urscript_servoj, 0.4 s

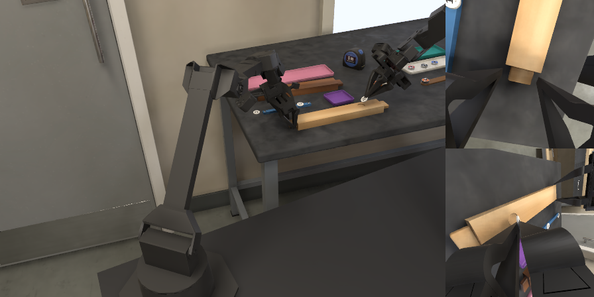R joints 18 12 121 68 46 -24, 404 -215 52, 11 74 -67, 9 66 74, 1. L joints 45 45 58 15 68 122, 434 23 22, -5 -29 -96, -99 15 0, 50. Camera -445 529 626, 78 -27 -56, -38 -92 -9
servoj([0.3165, 0.2025, 2.1134, 1.1902, 0.7998, -0.4178]) # right
rq_move(250) # right
servoj([0.7908, 0.7773, 1.0132, 0.2570, 1.1841, 2.1309]) # left
rq_move(62) # left

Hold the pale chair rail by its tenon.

servoj([0.3173, 0.2051, 2.1157, 1.1952, 0.7962, -0.4203]) # right
rq_move(255) # right
servoj([0.7912, 0.7801, 1.0161, 0.2572, 1.1787, 2.1309]) # left
rq_move(86) # left
